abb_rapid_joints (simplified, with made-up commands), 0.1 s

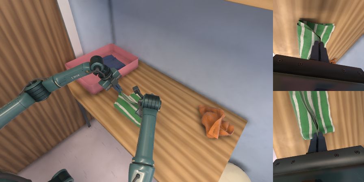R joints 99 18 -88 52 -79 69 -60, 675 -74 890, 35 38 -86, 93 0 38, 3. L joints 91 18 -66 53 -105 84 121, 674 118 887, 36 -23 -90, 93 0 37, 3. Torso joints 192. Base. Camera 325 -340 1475, 50 47 -72, 70 -72 2
T_ROB_R: MoveAbsJ [99.3,17.6,-87.6,51.7,-79.5,69.4,-60.4], v10, fine, tool0;
T_ROB_R: g_MoveTo 2.6;
T_ROB_L: MoveAbsJ [90.7,17.8,-66.0,53.3,-104.6,84.2,120.6], v10, fine, tool0;
T_ROB_L: g_MoveTo 2.6;
Set_torso [192.2];
Set_base [0.0,0.0,0.0];

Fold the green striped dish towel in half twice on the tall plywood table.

T_ROB_R: MoveAbsJ [97.5,18.4,-88.2,53.3,-80.3,67.4,-60.0], v80, fine, tool0;
T_ROB_R: g_MoveTo 0.0;
T_ROB_L: MoveAbsJ [88.5,18.8,-66.6,55.3,-104.9,82.4,120.8], v100, fine, tool0;
T_ROB_L: g_MoveTo 1.6;
Set_torso [212.7];
